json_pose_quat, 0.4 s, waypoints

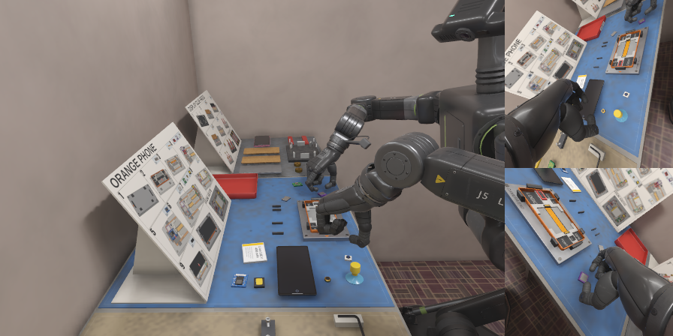R 436 -74 13, 0 0 -100, 82 58 0, 13, tips 17 27 106, 17 67 108, 6 43 74, -9 40 66, -21 39 60. L 378 333 106, 0 0 -100, -84 55 0, 14, tips 17 -26 106, 17 -67 108, 6 -44 74, -10 -40 66, -21 -39 59. Base. Camera 399 875 470, 25 -90 -37, -97 -25 -5
{"right": {"position": [0.436, -0.074, 0.013], "rotation": [0.001, 0.460, 0.888, 0.000], "gripper": 0.013, "thumb": [0.017, 0.027, 0.106], "index": [0.017, 0.067, 0.108], "middle": [0.006, 0.043, 0.074], "ring": [-0.009, 0.040, 0.066], "little": [-0.021, 0.039, 0.060]}, "left": {"position": [0.378, 0.333, 0.106], "rotation": [0.001, -0.475, 0.880, -0.002], "gripper": 0.014, "thumb": [0.017, -0.026, 0.106], "index": [0.017, -0.067, 0.108], "middle": [0.006, -0.044, 0.074], "ring": [-0.010, -0.040, 0.066], "little": [-0.021, -0.039, 0.059]}, "base": [0.000, 0.000, 0.000]}

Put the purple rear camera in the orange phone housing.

{"right": {"position": [0.437, -0.073, 0.000], "index": [0.017, 0.067, 0.107], "middle": [0.006, 0.043, 0.075]}, "left": {"gripper": 0.015, "middle": [0.006, -0.043, 0.074], "ring": [-0.010, -0.040, 0.065], "little": [-0.022, -0.039, 0.058]}}
